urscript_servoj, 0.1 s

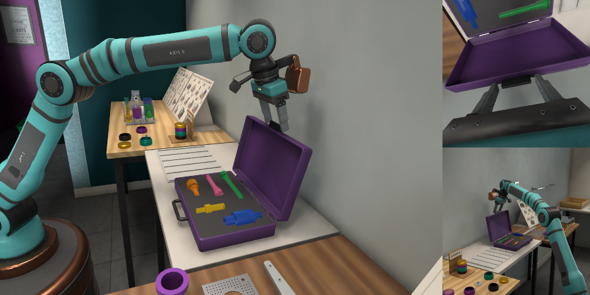R joints 53 29 51 10 82 -30, 650 -729 253, 31 -14 -94, 40 92 0, 76. Camera 43 -1137 452, 65 67 -37, 72 -69 4
servoj([0.9319, 0.5142, 0.8938, 0.1731, 1.4268, -0.5241])
rq_move(78)

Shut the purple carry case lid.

servoj([0.9321, 0.5134, 0.8966, 0.1704, 1.4249, -0.5159])
rq_move(139)
